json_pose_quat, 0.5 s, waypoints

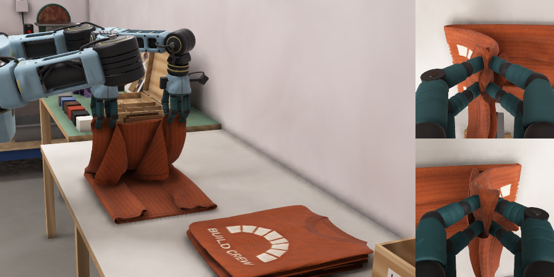R 357 -13 195, 0 15 -99, 0 99 15, 1, tips 18 -10 128, 19 8 128, -19 8 128, -19 -8 129. L 561 -13 196, 0 14 -99, 0 -99 -14, 1, tips 18 10 128, 19 -6 127, -19 -9 128, -19 8 128. Base. Camera 30 -1507 599, 38 88 -28, 92 -38 3
{"right": {"position": [0.357, -0.013, 0.195], "rotation": [0.001, 0.001, 0.997, 0.075], "gripper": 0.001, "thumb": [0.018, -0.010, 0.128], "index": [0.019, 0.008, 0.128], "middle": [-0.019, 0.008, 0.128], "ring": [-0.019, -0.008, 0.129]}, "left": {"position": [0.561, -0.013, 0.196], "rotation": [0.072, -0.997, 0.001, 0.000], "gripper": 0.001, "thumb": [0.018, 0.010, 0.128], "index": [0.019, -0.006, 0.127], "middle": [-0.019, -0.009, 0.128], "ring": [-0.019, 0.008, 0.128]}, "base": [0.000, 0.000, 0.000]}

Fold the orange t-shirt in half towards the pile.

{"right": {"position": [0.357, -0.010, 0.196], "rotation": [0.001, 0.001, 0.997, 0.073], "gripper": 0.000, "thumb": [0.018, 0.008, 0.119], "index": [0.019, -0.020, 0.110], "middle": [-0.019, -0.019, 0.111], "ring": [-0.019, 0.020, 0.110]}, "left": {"position": [0.561, -0.010, 0.196], "rotation": [0.070, -0.998, 0.001, 0.000], "gripper": 0.000, "thumb": [0.018, -0.008, 0.119], "index": [0.019, 0.019, 0.111], "middle": [-0.019, 0.018, 0.111], "ring": [-0.019, -0.018, 0.111]}, "base": [0.000, -0.037, -0.002]}
